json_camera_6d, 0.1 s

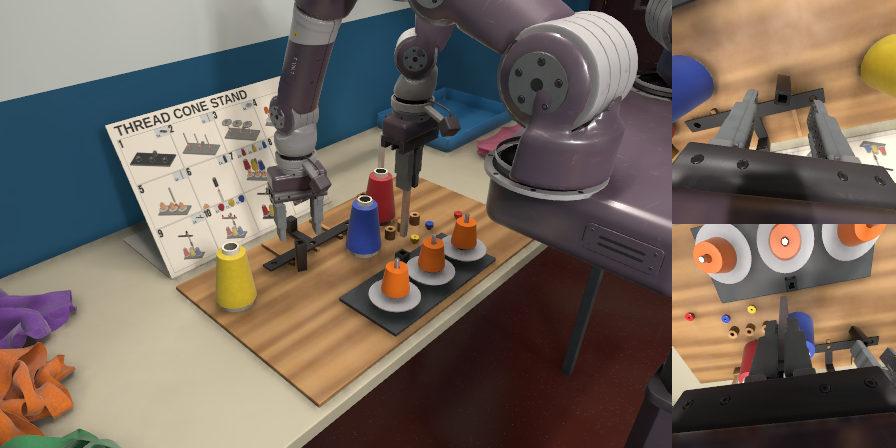R 125 -76 1002, 0 85 53, -71 38 -60, 9. L -67 9 1037, 0 85 53, -94 18 -28, 55. Base. Camera 656, 0 -85 -53
{"right": {"position": [0.125, -0.076, 1.002], "rotation": [0.709, 0.374, -0.598, -0.705, 0.381, -0.598], "gripper": 0.009}, "left": {"position": [-0.067, 0.009, 1.037], "rotation": [0.330, 0.496, -0.803, -0.944, 0.176, -0.279], "gripper": 0.055}, "base": [0.000, 0.000, 0.000]}

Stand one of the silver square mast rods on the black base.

{"right": {"position": [0.124, -0.057, 0.991], "rotation": [0.709, 0.371, -0.600, -0.705, 0.375, -0.602], "gripper": 0.000}, "left": {"position": [-0.067, 0.009, 1.037], "rotation": [0.330, 0.497, -0.802, -0.944, 0.175, -0.280], "gripper": 0.055}, "base": [0.000, 0.000, 0.000]}
